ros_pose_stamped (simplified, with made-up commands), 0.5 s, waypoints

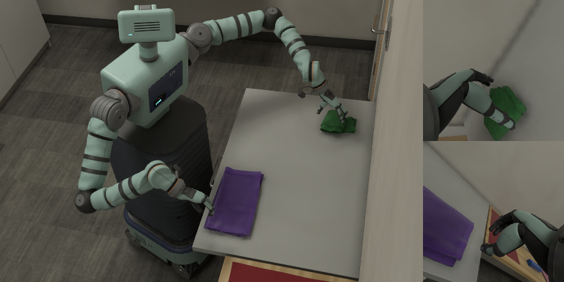R 483 -269 900, 29 6 -95, 94 19 30, 31, tips 13 18 105, 18 61 105, 3 61 105. L 596 368 863, -1 0 -100, -100 -9 1, 81, tips 13 11 103, 18 -89 104, 3 -90 105. Base. Camera 1234 -985 2320, -47 50 -73, 79 61 -10
right_pose: {position: {x: 0.4834, y: -0.2686, z: 0.8998}, orientation: {x: 0.626, y: 0.765, z: 0.118, w: 0.093}}
right_gripper: {position: 0.0305}
right_thumb: {thumb_x: 0.0130, thumb_y: 0.0177, thumb_z: 0.1046}
right_index: {index_x: 0.0176, index_y: 0.0610, index_z: 0.1049}
right_middle: {middle_x: 0.0032, middle_y: 0.0607, middle_z: 0.1050}
left_pose: {position: {x: 0.5960, y: 0.3678, z: 0.8628}, orientation: {x: 0.737, y: -0.676, z: -0.002, w: 0.002}}
left_gripper: {position: 0.0806}
left_thumb: {thumb_x: 0.0126, thumb_y: 0.0107, thumb_z: 0.1032}
left_index: {index_x: 0.0179, index_y: -0.0890, index_z: 0.1043}
left_middle: {middle_x: 0.0032, middle_y: -0.0896, middle_z: 0.1053}
base: {forward: 0.0000, left: 0.0000, turn_left: 0.000}

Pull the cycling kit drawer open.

right_pose: {position: {x: 0.4833, y: -0.2686, z: 0.8999}, orientation: {x: 0.626, y: 0.765, z: 0.118, w: 0.093}}
right_gripper: {position: 0.0304}
right_thumb: {thumb_x: 0.0131, thumb_y: 0.0176, thumb_z: 0.1045}
right_index: {index_x: 0.0176, index_y: 0.0611, index_z: 0.1049}
right_middle: {middle_x: 0.0033, middle_y: 0.0611, middle_z: 0.1050}
left_pose: {position: {x: 0.5877, y: 0.3591, z: 0.8592}, orientation: {x: 0.712, y: -0.702, z: -0.001, w: -0.001}}
left_thumb: {thumb_x: 0.0127, thumb_y: 0.0100, thumb_z: 0.1035}
left_index: {index_x: 0.0178, index_y: -0.0890, index_z: 0.1046}
left_middle: {middle_x: 0.0033, middle_y: -0.0898, middle_z: 0.1053}
base: {forward: 0.0000, left: 0.0001, turn_left: 0.000}
